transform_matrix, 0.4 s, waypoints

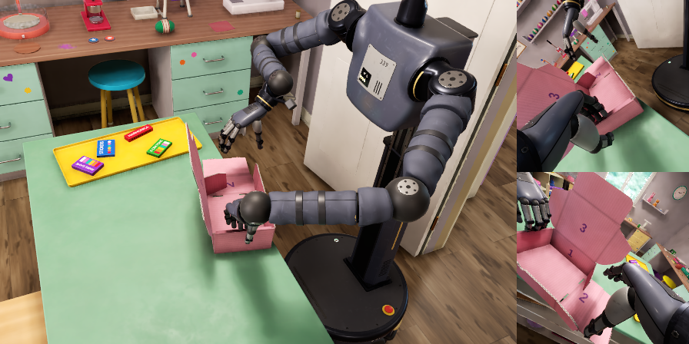R 450 -114 982, 14 15 -98, 99 0 15, 96, tips 15 -12 123, 21 106 124, 4 107 125, -12 107 122, -28 104 102. L 561 171 943, 3 -3 -100, 24 97 -2, 31, tips 15 -22 124, 21 -69 124, 4 -68 124, -13 -72 121, -28 -74 110. Base. Camera 943 916 1853, -36 -67 -64, -91 42 7
right matrix: -0.026 0.989 0.143 0.450 0.989 0.004 0.150 -0.114 0.148 0.146 -0.978 0.982; gripper: 0.096; thumb: 0.015 -0.012 0.123; index: 0.021 0.106 0.124; middle: 0.004 0.107 0.125; ring: -0.012 0.107 0.122; little: -0.028 0.104 0.102
left matrix: -0.971 0.236 0.032 0.561 0.236 0.971 -0.028 0.171 -0.038 -0.020 -0.999 0.943; gripper: 0.031; thumb: 0.015 -0.022 0.124; index: 0.021 -0.069 0.124; middle: 0.004 -0.068 0.124; ring: -0.013 -0.072 0.121; little: -0.028 -0.074 0.110
base: 0.000 0.000 0.000

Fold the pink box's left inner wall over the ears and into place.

right matrix: -0.025 0.990 0.139 0.453 0.989 0.004 0.149 -0.113 0.147 0.141 -0.979 0.980; thumb: 0.015 -0.011 0.123; middle: 0.004 0.107 0.126
left matrix: -0.971 0.237 0.029 0.562 0.237 0.971 -0.004 0.175 -0.029 0.003 -1.000 0.924; gripper: 0.038; index: 0.021 -0.073 0.126; middle: 0.004 -0.075 0.127
